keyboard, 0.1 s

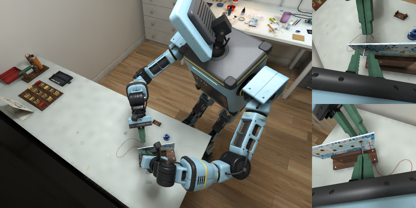R -100 794 401, 11 71 -70, -99 0 -15, 1. L -87 794 332, -46 61 64, 86 50 13, 19. Base. Camera 1741, -3 78 62, 100 4 0

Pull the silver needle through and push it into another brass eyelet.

R> s3 x1
